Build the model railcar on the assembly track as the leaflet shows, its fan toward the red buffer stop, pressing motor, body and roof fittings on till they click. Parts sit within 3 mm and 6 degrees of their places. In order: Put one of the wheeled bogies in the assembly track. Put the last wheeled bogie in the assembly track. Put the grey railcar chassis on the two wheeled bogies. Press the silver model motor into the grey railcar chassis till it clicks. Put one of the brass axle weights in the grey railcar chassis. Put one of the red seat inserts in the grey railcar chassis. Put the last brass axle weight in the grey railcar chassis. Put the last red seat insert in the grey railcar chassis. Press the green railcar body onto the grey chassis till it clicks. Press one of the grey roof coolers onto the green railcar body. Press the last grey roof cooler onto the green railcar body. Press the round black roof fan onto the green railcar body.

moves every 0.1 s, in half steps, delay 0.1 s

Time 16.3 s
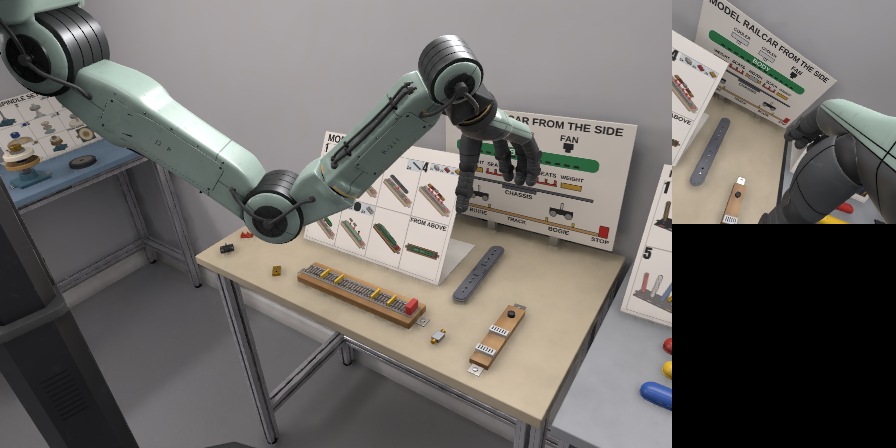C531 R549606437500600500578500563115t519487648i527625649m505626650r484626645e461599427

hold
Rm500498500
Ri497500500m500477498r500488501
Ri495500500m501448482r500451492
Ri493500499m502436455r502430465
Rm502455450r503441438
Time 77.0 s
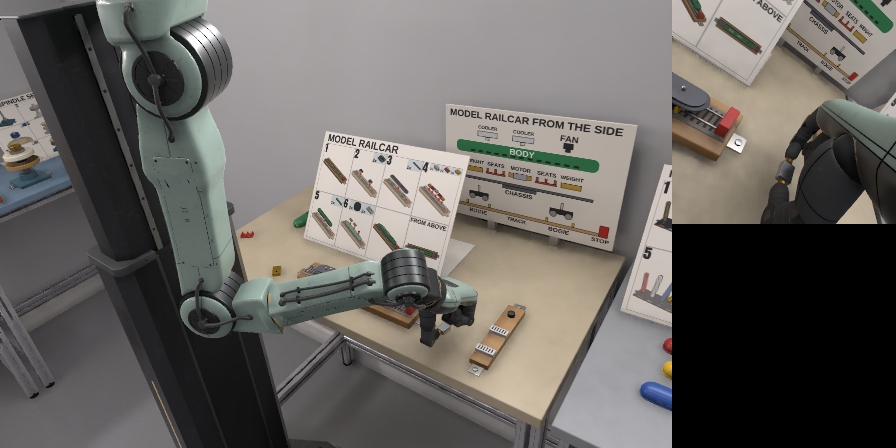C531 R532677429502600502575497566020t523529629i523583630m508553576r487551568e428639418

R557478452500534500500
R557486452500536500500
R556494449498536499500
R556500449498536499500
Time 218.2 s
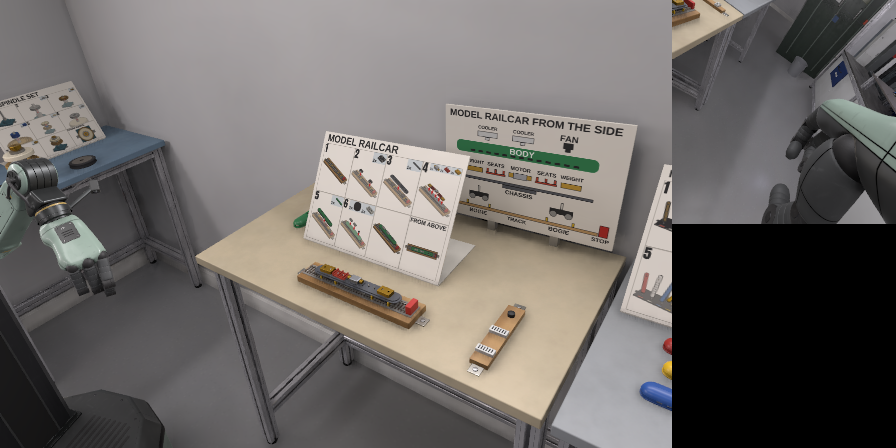C531 R357648449500600500567500425021t522528629i522585630m508552589r487548579e263639484

B494500501
hold
hold
hold
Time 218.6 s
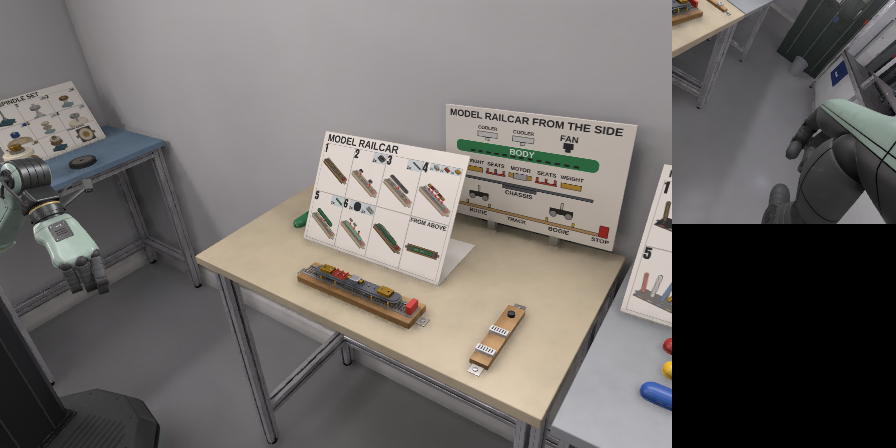C531 R355648451500600500567500426021t522528629i522585630m508552589r487548579e262639485

hold
hold
B502500503
B507500509
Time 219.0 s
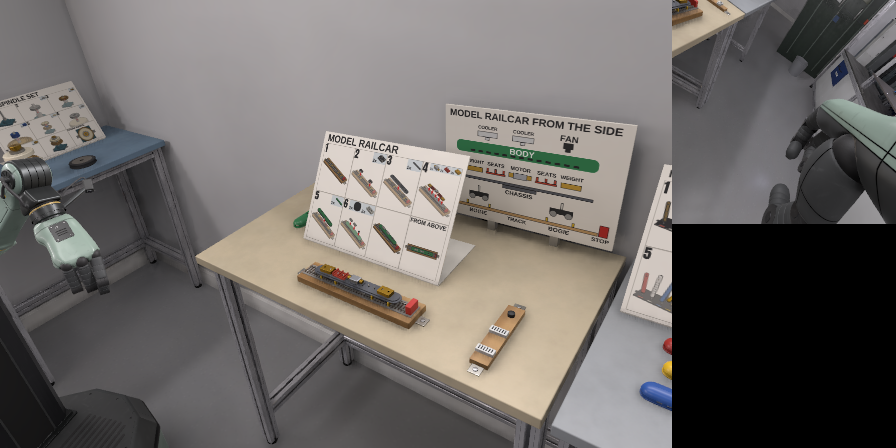C531 R355648451500600500567500426021t522528629i522585630m508552589r487548579e262639485

B515500519
B522501528
R506502502 B529501537
B535501542
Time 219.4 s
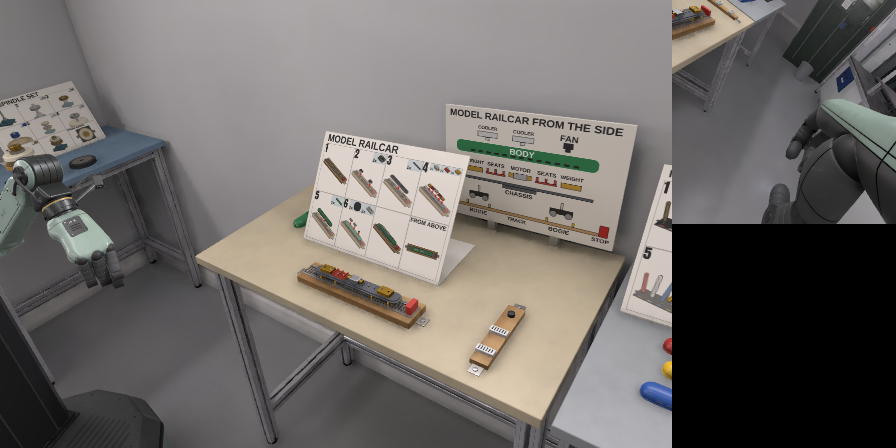C531 R365648457500600500572500430021t522528629i522585630m508552589r487548579e271639485

B540502549
B544502556
B548503559
B550503562
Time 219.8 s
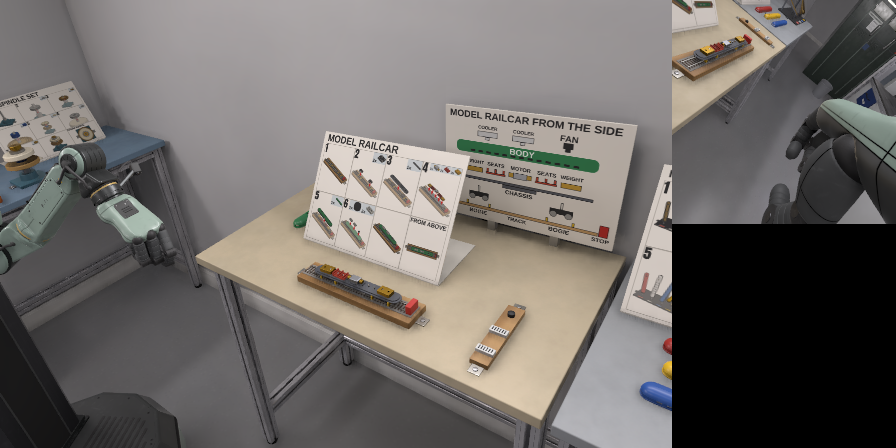C531 R387648474500600500582500442021t522528629i522585630m508552589r487548579e291639487

B551503563
B551503563
B550503562
B547503559
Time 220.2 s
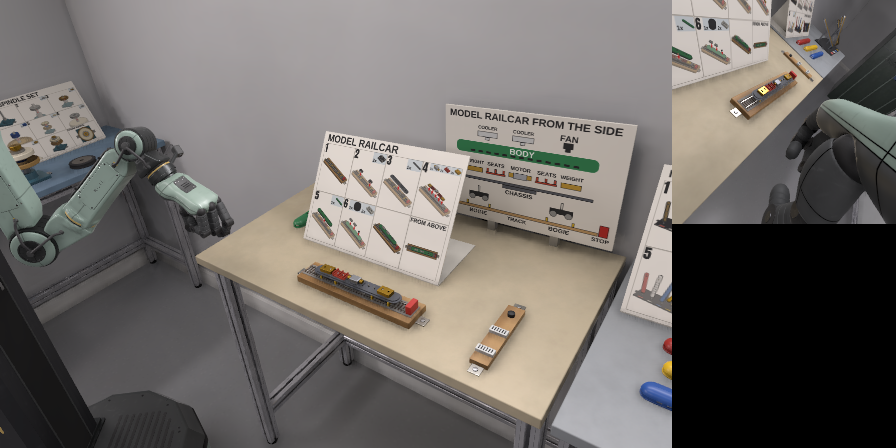C531 R410648499500600500592500460021t522528629i522585630m508552589r487548579e313639493

B544503555
B540502549
B535502543
B529502536
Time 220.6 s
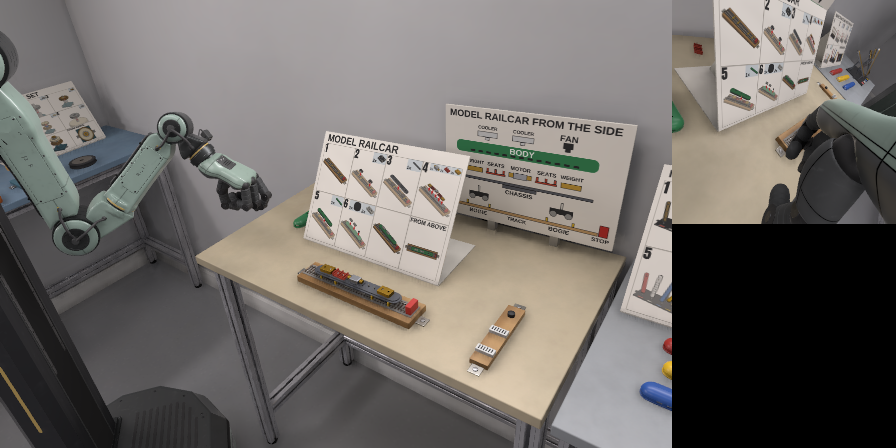C531 R425649524500600500597500475021t522528629i522585630m508552589r487548579e330639501

B523501527
B516501517
B508501511
R497498495
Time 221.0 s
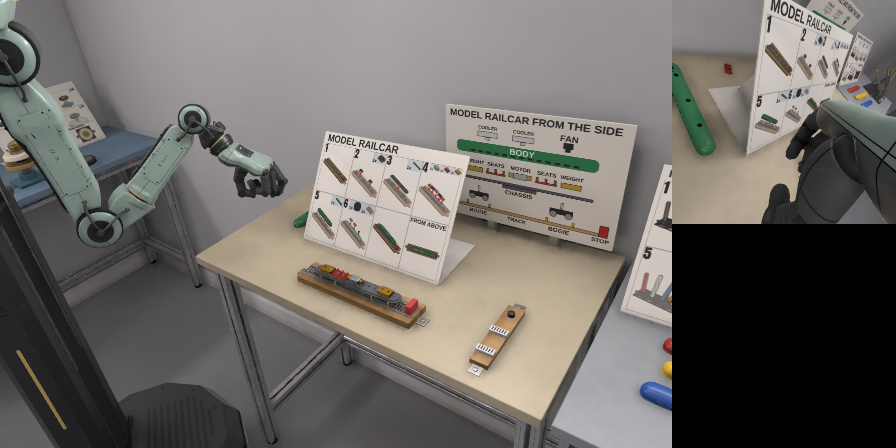C531 R431649536500600500599500483021t522528629i522585630m508552589r487548579e336639505

hold
hold
hold
hold
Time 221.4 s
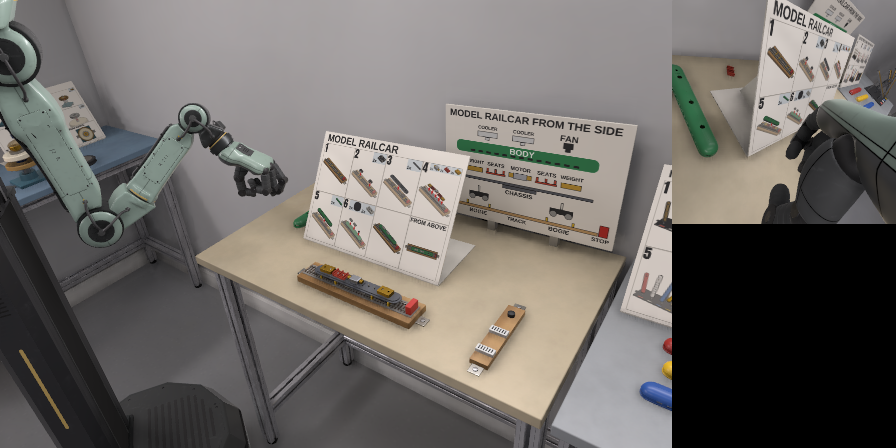C531 R430648536500600500599500483021t522528629i522585630m508552589r487548579e336639505

hold
hold
hold
R510488515502504499500 B500500500
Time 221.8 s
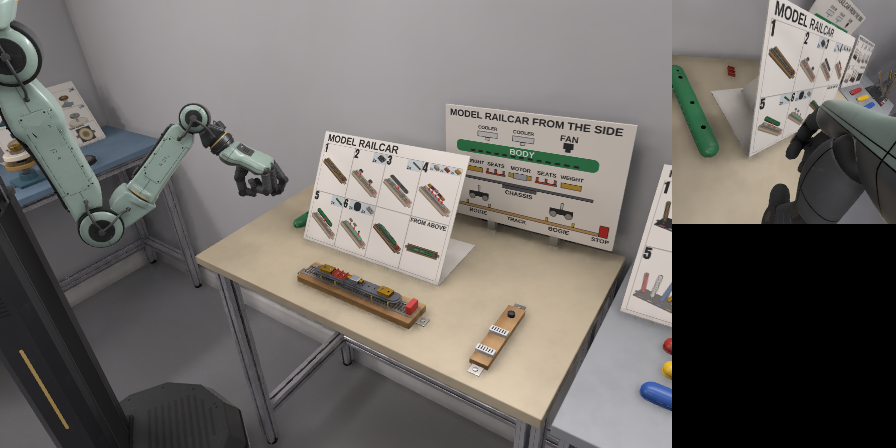C531 R430648536500600500599500483021t522528629i522585630m508552589r487548579e336639505

R522474531504510499500
R534460549504514499500
R541452560505516497500
R543448566507518498500
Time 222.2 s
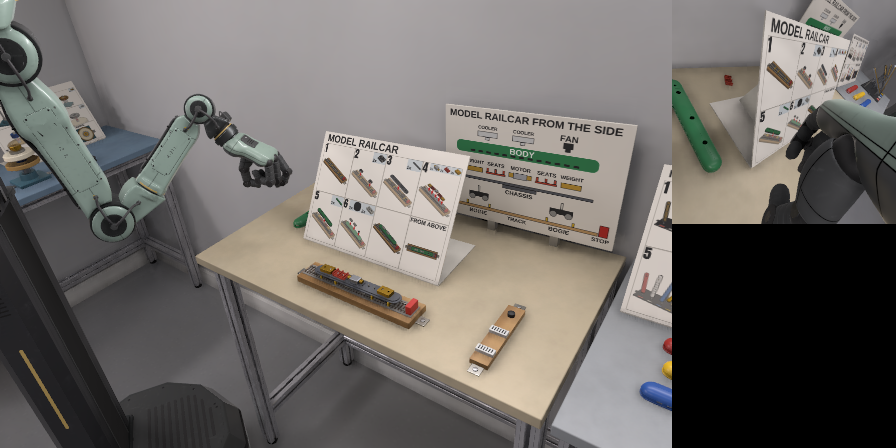C531 R436642544501600503597499475021t522528629i522585630m508552589r487548579e348637513

R545448569509520498500
R545448569507520496500
R547450569507520496500
R548454572507520496500
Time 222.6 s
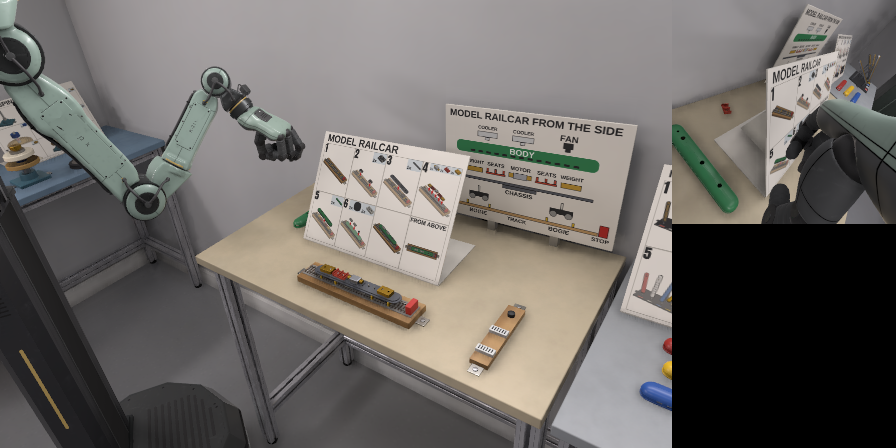C531 R446630560505600508592499460021t522528629i522585630m508552589r487548579e363630527

R548456572508520494500
R548460572508520494500
R548464574508522494500
R550466574507522491500
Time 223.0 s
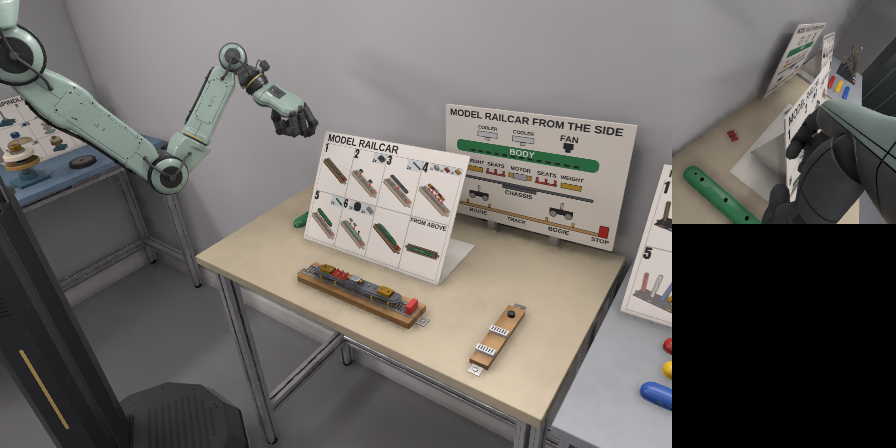C531 R457621576510599512584499446021t522528629i522585630m508552589r487548579e374619541

R550470574507520491500
R545476569506518493500
R537482558506518493500
R529490544505514495500
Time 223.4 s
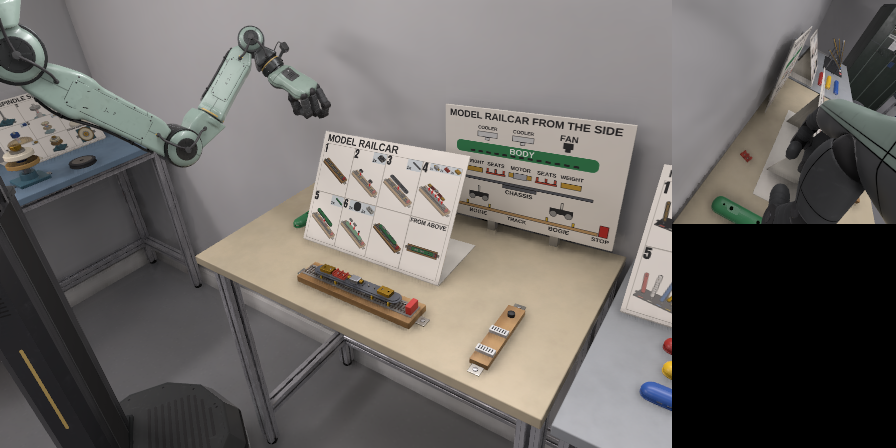C531 R468615592516598514574497433021t522528629i522585630m508552589r487548579e381607553

R518498530503508497500
R511502513
R503502503
R501500498502500499500
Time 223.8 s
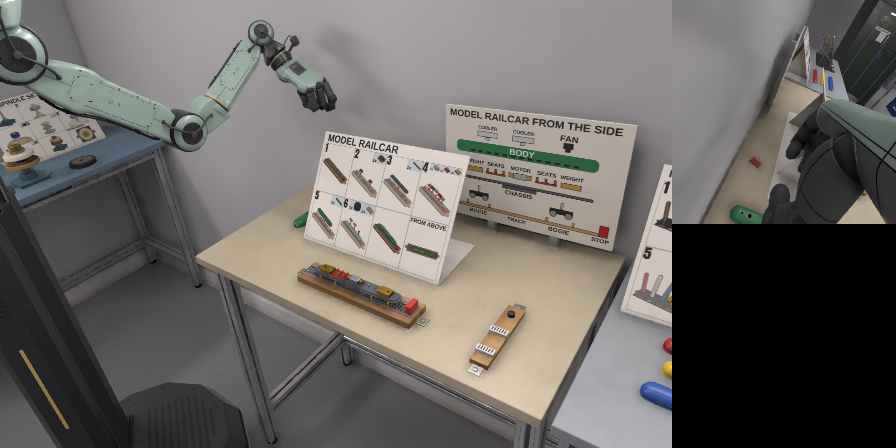C531 R471615598519597515571497429021t522528629i522585630m508552589r487548579e383604556

hold
hold
R500506500e500506500
R500518500e500518500
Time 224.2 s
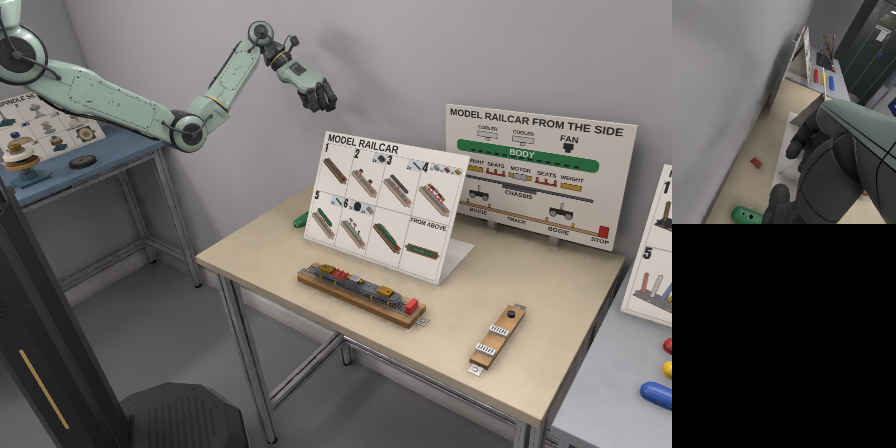C531 R471615598519597516570497429021t522528629i522585630m508552589r487548579e383605555

R500530500e500530500
R500540500e498538499
R500548500e496542499
R500548500e496542499
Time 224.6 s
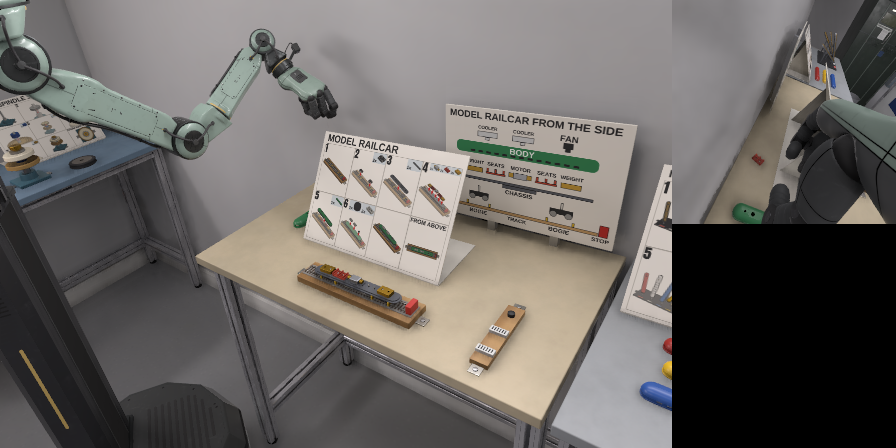C531 R471622598519597516570497429021t522528629i522585630m508552589r487548579e382613555

R500540500e500540500
R500538500e500540500
R500538500e500540500
R500538500e500540500
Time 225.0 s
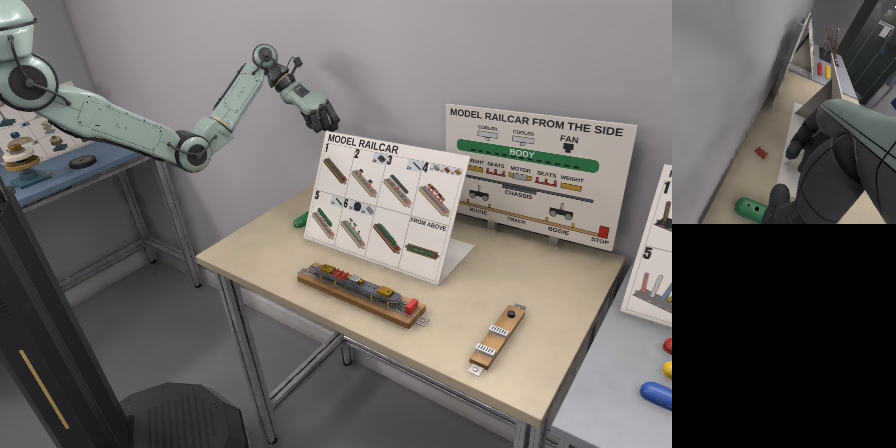C531 R471632598519597516570497429021t522528629i522585630m508552589r487548579e382622555

R500540500e500540500
R500540500e500540500
R498540499e500540500
R500538500e500540500
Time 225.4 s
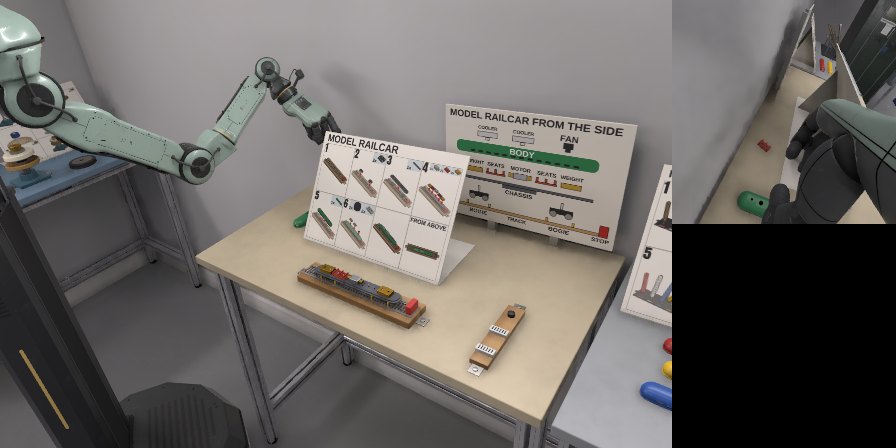C531 R471641598519597516570497429021t522528629i522585630m508552589r487548579e382631555

R500540500e500540500
R500540500e500540500
R500538500e500540500
R500538500e500540500
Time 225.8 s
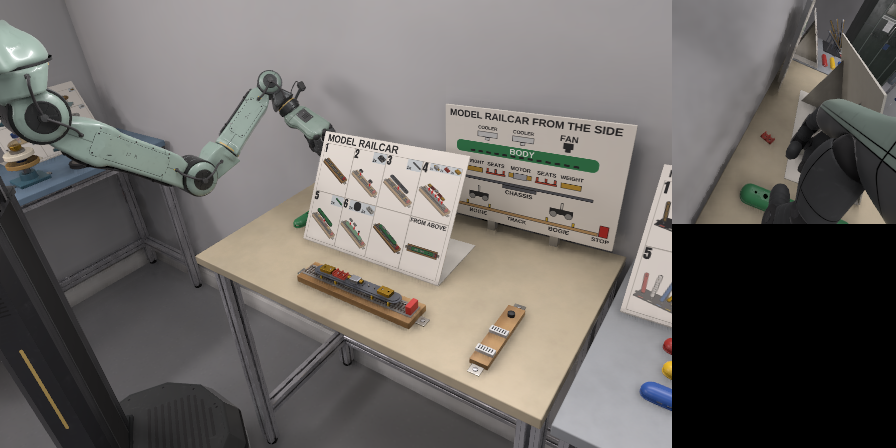C531 R471650598519597516571497429021t522528629i522585630m508552589r487548579e382639555

R501534498e501538502
R501524498e503534503
R500510500
hold
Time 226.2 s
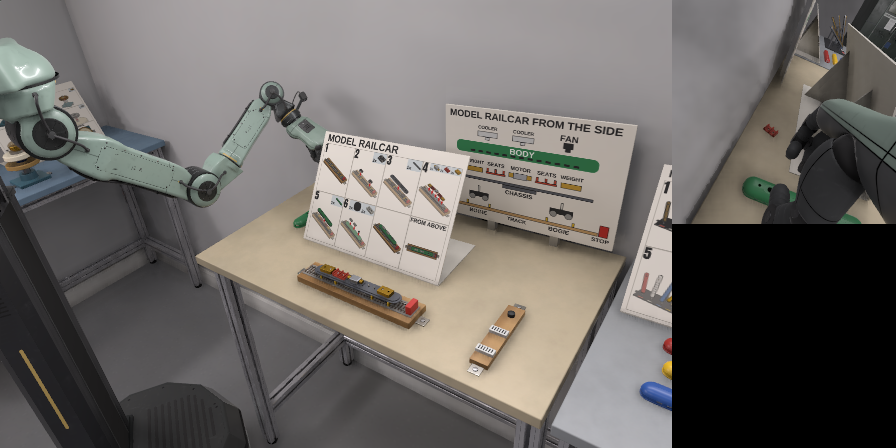C531 R472656598519597516571497429021t522528629i522585630m508552589r487548579e383646555

hold
hold
hold
R518508488
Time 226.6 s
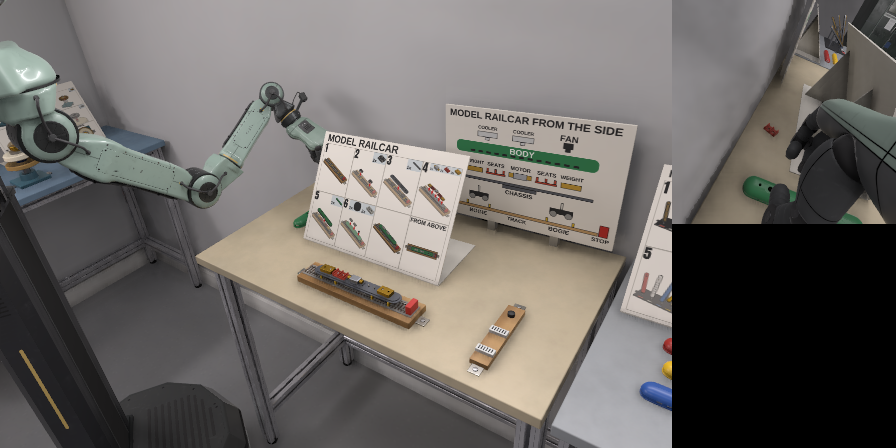C531 R471656598519597516571497429021t522528629i522585630m508552589r487548579e383646555

R538514477
R557518466
R570524458
R576530453
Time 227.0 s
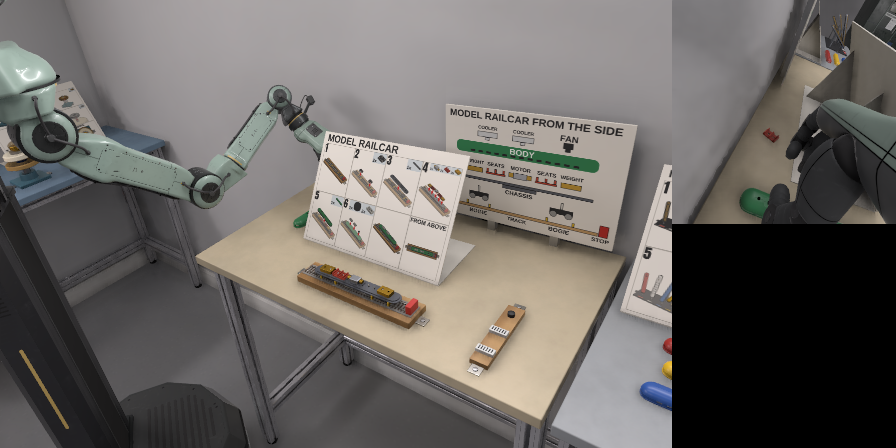C531 R481659592519597516570498429021t522528629i522585630m508552589r487548579e388644551

R575536455
R575540455499502498500
R573542456
R562542464
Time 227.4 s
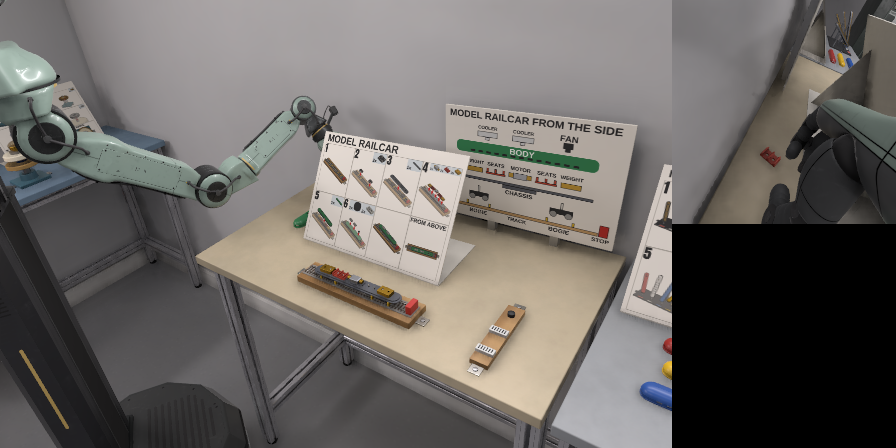C531 R498668582519597515570497429021t522528629i522585630m508552589r487548579e396640546

R550540471
R533534478
R520528487
R507516496
